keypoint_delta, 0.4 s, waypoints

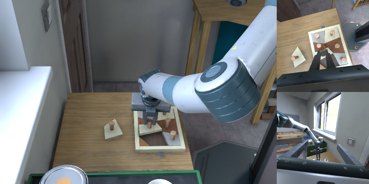R 202 344 1173, -45 7 -89, -89 8 45, 128. L 63 793 813, 3 94 34, 100 -1 -6, 20. Camera 858, 2 63 78, 100 -3 0

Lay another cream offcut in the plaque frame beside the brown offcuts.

R500500500500500500500500500 L499511501480500501520500498
